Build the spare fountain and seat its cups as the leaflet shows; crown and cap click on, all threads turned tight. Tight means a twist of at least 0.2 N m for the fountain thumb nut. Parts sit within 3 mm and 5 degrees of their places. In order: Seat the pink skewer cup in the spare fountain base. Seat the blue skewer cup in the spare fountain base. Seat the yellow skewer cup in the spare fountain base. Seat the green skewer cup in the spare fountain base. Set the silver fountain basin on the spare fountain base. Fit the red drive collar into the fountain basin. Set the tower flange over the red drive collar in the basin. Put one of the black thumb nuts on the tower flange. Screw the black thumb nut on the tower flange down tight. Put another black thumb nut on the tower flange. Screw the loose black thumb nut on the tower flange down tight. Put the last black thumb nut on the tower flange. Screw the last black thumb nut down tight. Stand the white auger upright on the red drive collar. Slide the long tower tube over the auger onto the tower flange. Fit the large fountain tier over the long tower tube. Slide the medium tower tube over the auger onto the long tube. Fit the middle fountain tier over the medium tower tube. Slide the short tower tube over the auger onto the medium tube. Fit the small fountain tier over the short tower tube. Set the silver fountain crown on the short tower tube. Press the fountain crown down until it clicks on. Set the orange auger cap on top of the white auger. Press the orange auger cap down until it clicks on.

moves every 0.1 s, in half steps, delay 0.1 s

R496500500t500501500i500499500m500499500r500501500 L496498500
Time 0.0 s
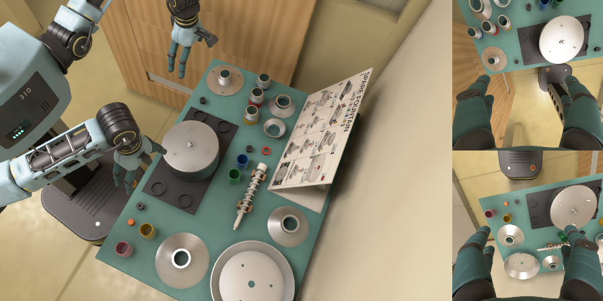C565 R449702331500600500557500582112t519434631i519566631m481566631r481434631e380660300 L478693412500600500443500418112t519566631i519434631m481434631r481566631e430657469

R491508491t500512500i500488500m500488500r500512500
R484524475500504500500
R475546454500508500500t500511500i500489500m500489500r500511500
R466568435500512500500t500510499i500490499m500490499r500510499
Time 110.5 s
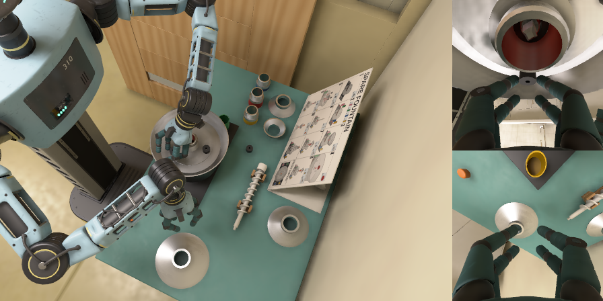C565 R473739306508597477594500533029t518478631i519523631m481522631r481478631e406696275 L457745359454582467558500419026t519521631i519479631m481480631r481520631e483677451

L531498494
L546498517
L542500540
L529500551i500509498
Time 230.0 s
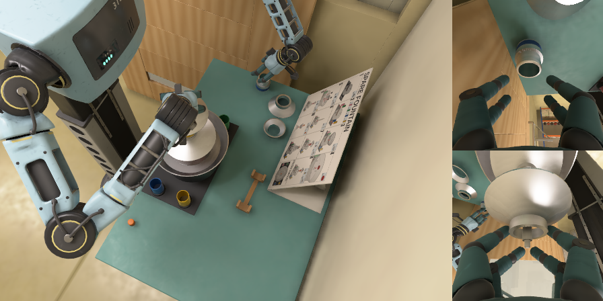C565 R474693375494577564400500491052t519468631i519535631m481512626r481488627e426671286 L537760450459587528443500417056t519536631i519464631m481464631r481536631e516656465

hold
R499508497
R500520496
R500532496
R499538497
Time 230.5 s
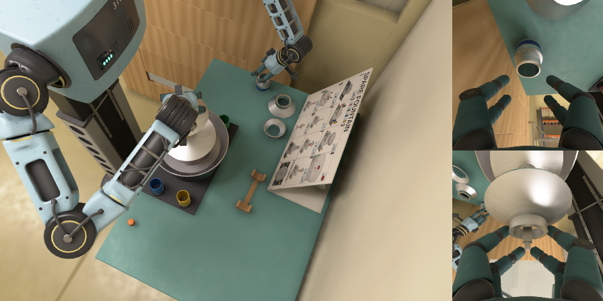C565 R474695374494577564400500491052t519468631i519535631m481512626r481488627e426671286 L537760450459587528443500418056t519536631i519464631m481464631r481536631e516656465

R498536499
R496528500
R496518500i501476494
Ri501476494
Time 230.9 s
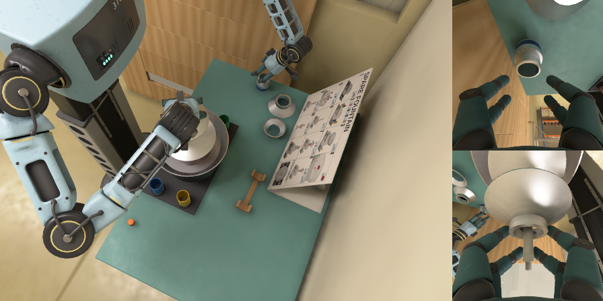C565 R474701374494577564400500491052t519468631i519535631m481512626r481488627e424673286 L537759450459587528443500418056t519536631i519464631m481464631r481536631e516656465

R498504499i501476494
R498500499i501476494
Ri501475494 L498498499
Ri501475494
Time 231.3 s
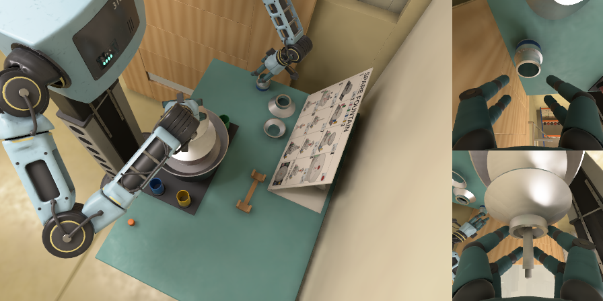C565 R474702374494577564400500491052t519468631i519535631m481512626r481488627e423673286 L537759450459587528443500418056t519536631i519464631m481464631r481536631e516656465

Ri501476494
Ri501476494
Ri501476494
Ri501475494
R497502501i501475494 L497508501
R497510501502500501500i501476494 L496526500
R497520501i501476494 L497538498
R497528501i501476494 L497538498
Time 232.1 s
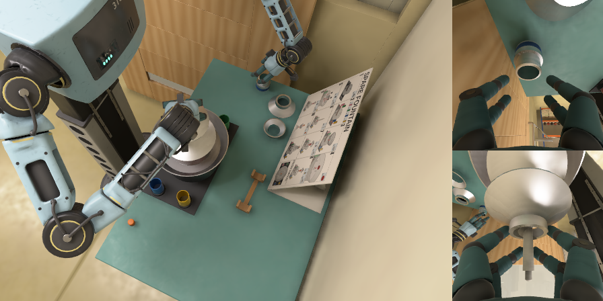C565 R474703374494577564400500491052t519468631i519535631m481512626r481488627e423674286 L537762450459587528444500417056t519536631i519464631m481464631r481536631e515658464

R498532499i501475494 L497530498
R498534499i501475494
R497532501i501476494
R497526501i501476494
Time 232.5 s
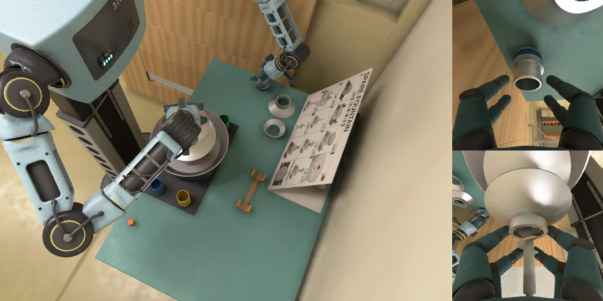C565 R474708374494576564400499491052t519468631i519535631m481512626r481488627e422675287 L537767450459587528444500417056t519536631i519464631m481464631r481536631e514662460

R497518501i501476494
Ri501476494 L497498501
Ri501476494
Ri501476494
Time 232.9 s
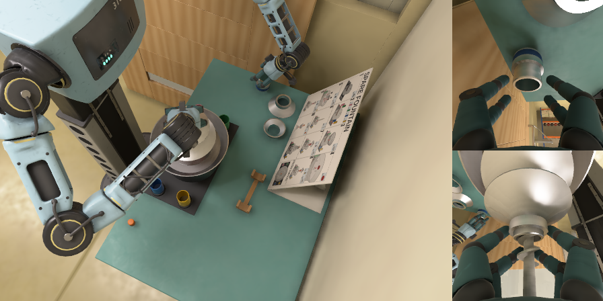C565 R474711374494576564400500491052t519468631i519535631m481512626r481488627e421676287 L537767450459587528443500418056t519536631i519464631m481464631r481536631e514662460

Ri502475494
Ri502476494
Ri502476494
Ri502476494
Rt500511498i501481496 Lt500494500i500506500m500506500r500494500
Rt500504499i500494499 Lt500488500i500512500m500512500r500488500
Rt500499500i500501500m500501500r500499500 Lt500488500i500512500m500512500r500488500
Rt500497500i500503500m500503500r500497500 Lt500488500i500512500m500512500r500488500
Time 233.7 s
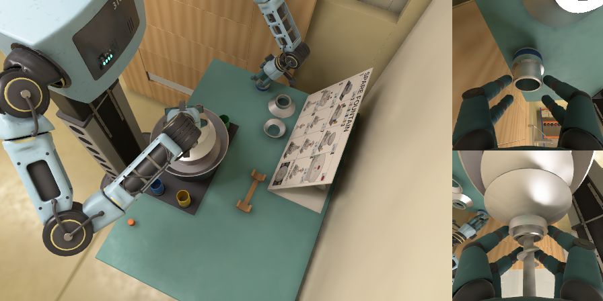C565 R474711374494576564400500491053t519467631i519536631m481512626r481488627e421676287 L537767450459587528443500418042t519529631i519470631m481470631r481530631e514662460

Rt500495500i500505500m500506501r500494501 Lt500499500i500504499m500503499r500497499
Rt500487500i500513500m500524504r500476504 Lt500494498i500514496m500509497r500491497
Rt500490500i500510500m500525504r500475504 Lt500488496i500523492m500516494r500485494
Rt500497500i500503500m500522503r500478503 Lt500486495i500523492m500517494r500484494
